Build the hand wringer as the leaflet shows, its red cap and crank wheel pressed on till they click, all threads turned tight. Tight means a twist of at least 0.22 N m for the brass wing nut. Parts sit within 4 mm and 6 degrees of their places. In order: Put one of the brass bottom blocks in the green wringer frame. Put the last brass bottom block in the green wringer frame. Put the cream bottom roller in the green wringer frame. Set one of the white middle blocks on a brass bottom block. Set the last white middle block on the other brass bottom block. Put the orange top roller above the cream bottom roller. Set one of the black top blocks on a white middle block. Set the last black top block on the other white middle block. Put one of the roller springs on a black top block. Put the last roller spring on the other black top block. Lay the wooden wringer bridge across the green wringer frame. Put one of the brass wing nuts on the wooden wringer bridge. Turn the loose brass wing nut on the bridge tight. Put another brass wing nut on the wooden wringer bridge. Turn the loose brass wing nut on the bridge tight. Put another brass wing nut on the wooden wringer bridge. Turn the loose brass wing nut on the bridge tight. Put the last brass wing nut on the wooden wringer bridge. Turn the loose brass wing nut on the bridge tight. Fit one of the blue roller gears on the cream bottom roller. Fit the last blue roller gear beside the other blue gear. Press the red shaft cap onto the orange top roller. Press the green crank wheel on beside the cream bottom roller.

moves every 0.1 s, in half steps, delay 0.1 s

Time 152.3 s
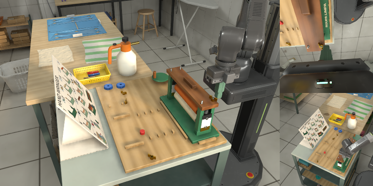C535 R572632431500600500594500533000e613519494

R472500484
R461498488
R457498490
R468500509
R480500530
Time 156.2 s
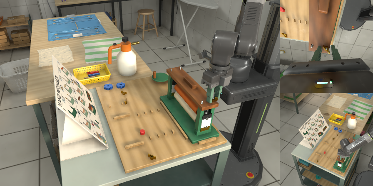C535 R568635430500600500582500557032e610521491

hold
hold
hold
R499500503500506500500
R499500503500540500500
R499500503500576500500
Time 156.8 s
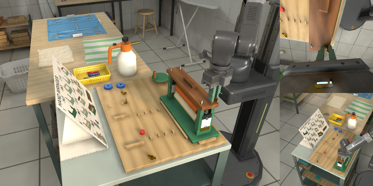C535 R568635430500600500583500555013e610521491

R499500503500592500500
R499498503500590500500
R499498503500558500500
hold
hold
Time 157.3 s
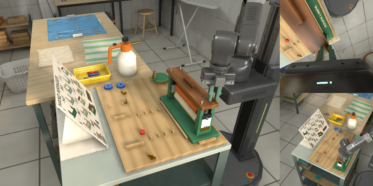C535 R568635430500600500600500491013e610521491

hold
R499498503500504500511
hold
hold
hold
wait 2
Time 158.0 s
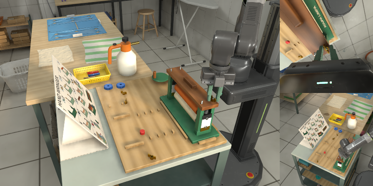C535 R568635430500600500599500489024e610521491

R498486501498500501500
R496462500498498501500
R478448490500488500500
R446450471500474500503
R422458458500466500500
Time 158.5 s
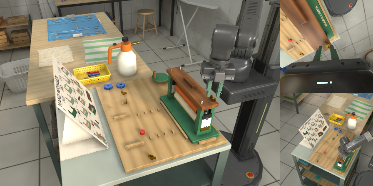C535 R566629429500600500600500492024e611520493

R415460455500464500500
R415462455500462500500
R415466455500462500500
R420486459501462502500
R428520464499462503500
